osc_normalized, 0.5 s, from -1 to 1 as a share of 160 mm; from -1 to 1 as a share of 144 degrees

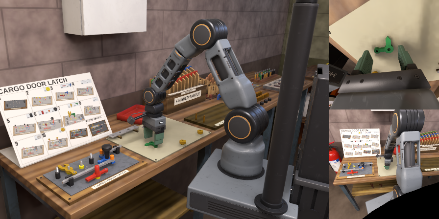R 441 -82 34, 0 0 -100, 89 -46 0, 64. Base. Camera -83 941 562, 40 -86 -33, -90 -43 3

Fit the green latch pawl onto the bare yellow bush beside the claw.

[0.001, 0.000, -0.110, 0.000, 0.000, 0.000, -0.36, 0.000, 0.000, 0.000]
